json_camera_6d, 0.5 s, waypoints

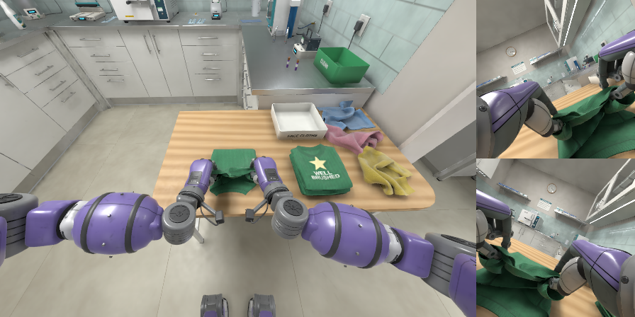R 49 38 542, -24 5 97, -3 -100 5, 0, tips 16 39 123, 16 55 123, 7 45 63, -10 43 56. L -79 43 538, 19 4 98, 3 100 -5, 0, tips 16 -38 123, 16 -54 124, 6 -45 63, -10 -43 56. Base. Head 0 52. Camera 1312, 0 -62 -78
{"right": {"position": [0.049, 0.038, 0.542], "rotation": [-0.971, 0.017, -0.240, -0.029, -0.998, 0.046], "gripper": 0.000, "thumb": [0.016, 0.039, 0.123], "index": [0.016, 0.055, 0.123], "middle": [0.007, 0.045, 0.063], "ring": [-0.010, 0.043, 0.056]}, "left": {"position": [-0.079, 0.043, 0.538], "rotation": [0.981, -0.043, -0.190, 0.035, 0.998, -0.046], "gripper": 0.000, "thumb": [0.016, -0.038, 0.123], "index": [0.016, -0.054, 0.124], "middle": [0.006, -0.045, 0.063], "ring": [-0.010, -0.043, 0.056]}, "base": [0.000, 0.000, 0.000], "head": [-0.002, 0.902]}

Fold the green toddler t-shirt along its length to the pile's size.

{"right": {"position": [0.050, -0.019, 0.531], "rotation": [-0.970, -0.035, -0.240, -0.034, -0.961, 0.275], "gripper": 0.000, "thumb": [0.016, 0.044, 0.121], "index": [0.017, 0.051, 0.122], "middle": [0.007, 0.045, 0.063], "ring": [-0.010, 0.043, 0.056]}, "left": {"position": [-0.081, -0.015, 0.527], "rotation": [0.975, -0.097, -0.199, 0.040, 0.962, -0.270], "gripper": 0.000, "thumb": [0.016, -0.046, 0.121], "index": [0.017, -0.047, 0.121], "middle": [0.006, -0.045, 0.063], "ring": [-0.010, -0.042, 0.056]}, "base": [0.000, 0.000, 0.000], "head": [-0.001, 0.902]}
